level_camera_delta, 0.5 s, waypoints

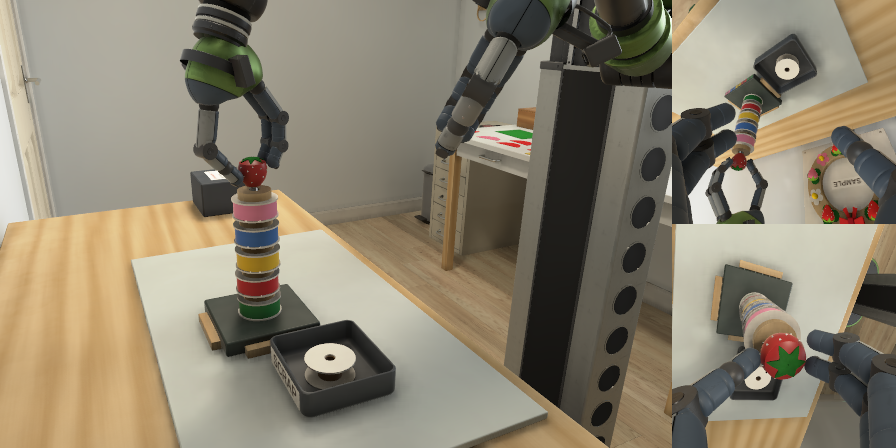R -103 157 644, 20 96 20, 68 -28 68, 35, tips 0 -27 145, 12 26 146, -12 23 146. L 109 89 497, -42 90 12, -28 0 -96, 76, tips 0 47 145, 12 -46 147, -12 -46 147. Base. Camera 388, 0 34 94, 100 0 0

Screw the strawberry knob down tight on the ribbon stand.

R501500500500532500494t500503500i500495500m500497501 L500500500500500500501t500500500i500500500m500500500 B500500500
